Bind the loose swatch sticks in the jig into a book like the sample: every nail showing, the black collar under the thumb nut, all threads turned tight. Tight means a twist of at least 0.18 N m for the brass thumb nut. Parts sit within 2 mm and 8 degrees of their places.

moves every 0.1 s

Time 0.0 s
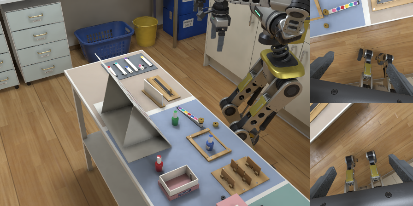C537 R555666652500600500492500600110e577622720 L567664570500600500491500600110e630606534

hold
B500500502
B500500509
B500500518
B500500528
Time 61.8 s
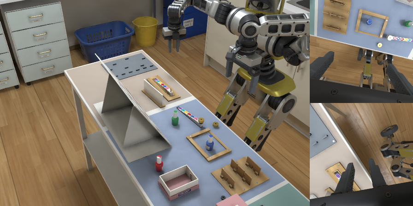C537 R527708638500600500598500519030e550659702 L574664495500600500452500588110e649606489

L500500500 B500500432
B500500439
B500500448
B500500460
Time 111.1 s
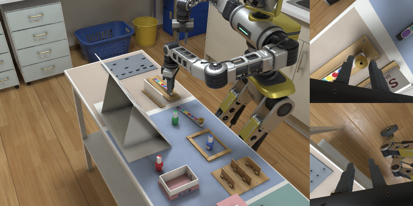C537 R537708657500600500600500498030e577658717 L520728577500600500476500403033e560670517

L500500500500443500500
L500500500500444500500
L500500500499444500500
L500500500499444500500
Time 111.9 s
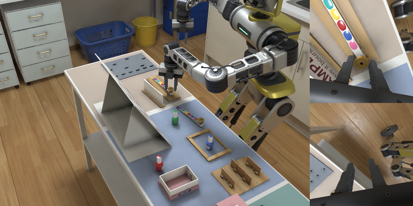C537 R537708657500600500600500498030e577658717 L520728577500600500599500488033e561675518

L500500500500467500500
L501500500500488500500
hold
hold
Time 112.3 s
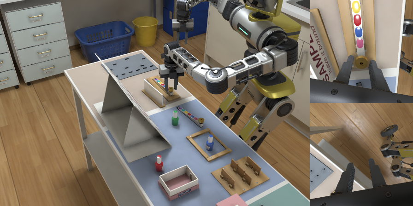C537 R537708657500600500600500498030e577658717 L520728577500600500598500518033e562676518

L500501500500501500493
hold
L500500500
L500500500500500500493
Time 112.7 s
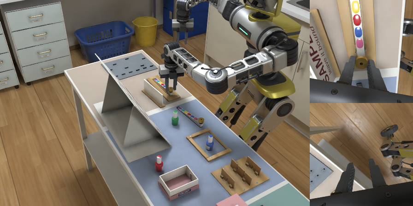C537 R537708657500600500600500498030e577658717 L520728577500600500599500517026e562676518

hold
L500500500500500500493
L500500500500504500500
L500500500500525500500
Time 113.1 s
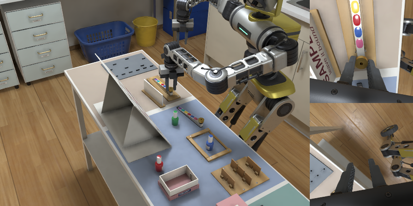C537 R537708657500600500600500498030e577658717 L520728577500600500599500515025e562676518

L500500500500547500500
L500500500500557500500
L500500500500559500500
L500500500500560500500
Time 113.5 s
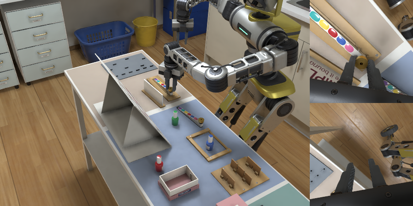C537 R537708657500600500600500498030e577658717 L520728577500600500581500441025e561674517

L500500500500560500500
L500500500500559500500
L500500500500559500500
L500500500500560500500
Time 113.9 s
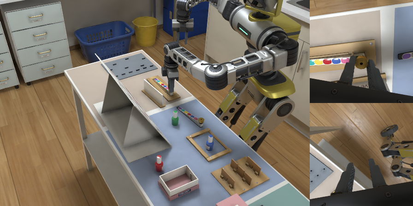C537 R537708657500600500600500498030e577658717 L520728577500600500505500400025e561671517

L500500500500560500500
L500500500500560500500
L500500500500559500500
L500500500500559500500
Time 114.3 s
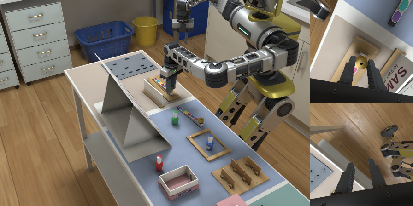C537 R537708657500600500600500498030e577658717 L520728577500600500425500434025e560669517

L500500500500560500500
L500500500500560500500
L500500500500559500500
L500500500500560500500
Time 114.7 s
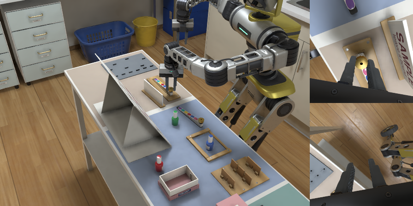C537 R537708657500600500600500498030e577658717 L520728577500600500401500517023e560667517

L500500500500560500493
L500500500500560500500
L500500500500556500500
L500500500500536500500
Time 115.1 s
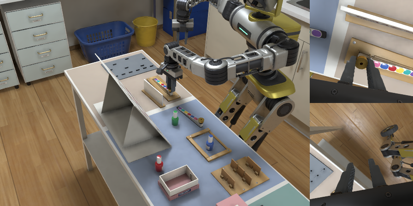C537 R537708657500600500600500498030e577658717 L520728577500600500449500586023e560666517

hold
hold
hold
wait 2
L500500500500515500500
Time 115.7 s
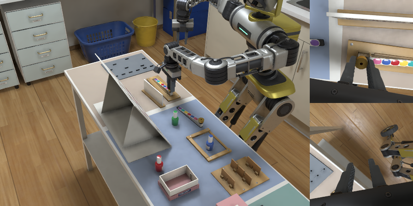C537 R537708657500600500600500498030e577658717 L520728577500600500459500591024e560665517

L500500500500526500500
L500500500500519500500
L500500500500507500500
hold
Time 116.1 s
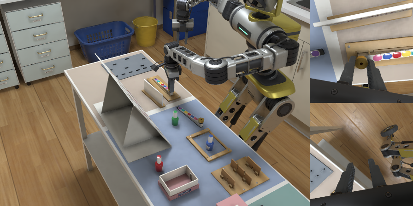C537 R537708657500600500600500498030e577658717 L520728577500600500482500598025e560665517

hold
L500500500500501500515
hold
hold
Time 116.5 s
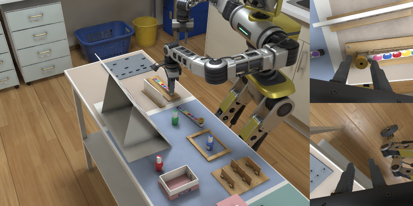C537 R537708657500600500600500498030e577658717 L520728577500600500483500599040e560665517

hold
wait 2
L500491500
L500481500
L500469500
